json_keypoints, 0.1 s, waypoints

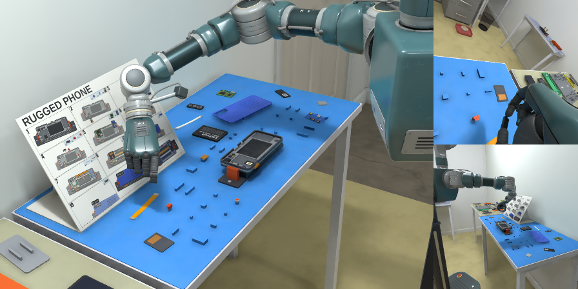R 561 -118 82, 0 7 -100, -22 97 7, 11, tips 18 29 106, 18 64 108, 6 45 63, -10 43 56, -22 42 51. Base. Camera 335 961 799, 6 -86 -50, -100 -5 -3
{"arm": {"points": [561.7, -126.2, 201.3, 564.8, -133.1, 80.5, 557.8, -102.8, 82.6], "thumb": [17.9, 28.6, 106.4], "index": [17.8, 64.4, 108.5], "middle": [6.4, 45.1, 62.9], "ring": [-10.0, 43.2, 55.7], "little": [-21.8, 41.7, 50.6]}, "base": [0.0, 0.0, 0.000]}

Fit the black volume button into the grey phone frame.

{"arm": {"points": [562.5, -125.1, 201.2, 563.7, -127.6, 80.8, 559.2, -108.2, 82.0], "thumb": [18.4, 33.0, 104.3], "index": [18.8, 58.1, 105.9], "middle": [6.4, 44.3, 62.6], "ring": [-10.1, 43.5, 55.5], "little": [-21.2, 41.3, 51.5]}, "base": [-16.9, -45.4, -0.001]}
